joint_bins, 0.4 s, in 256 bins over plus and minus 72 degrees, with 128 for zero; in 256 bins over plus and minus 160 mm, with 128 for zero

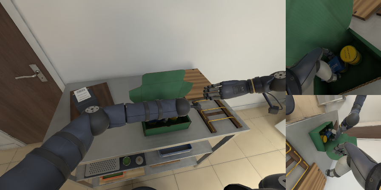R joints 35 97 -49 101 147 -50 -133, 473 -427 192, 66 9 -74, -12 99 0, 68, tips 15 5 124, 21 88 125, 4 88 125, -12 89 122, -28 91 109. L joints 68 -17 -93 70 32 -95 87, 487 -184 60, 0 15 -99, -100 -3 0, 62, tips 15 -8 125, 24 -85 125, 6 -85 125, -10 -40 66, -21 -39 59. Torso joints 796. Base. Head -9 46. Camera 130 -14 609, 69 -11 -72, -16 -99 0

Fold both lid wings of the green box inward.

128 128 128 128 128 128 128 181 128 128 128 128 128 128 128 128 128 128 128 128 128 128 128 136 145 137 160 134 129 122 164 128 128 128 128 128 128 128 128 128 128 128 128 128 128 128 127 128 128 128 128 128
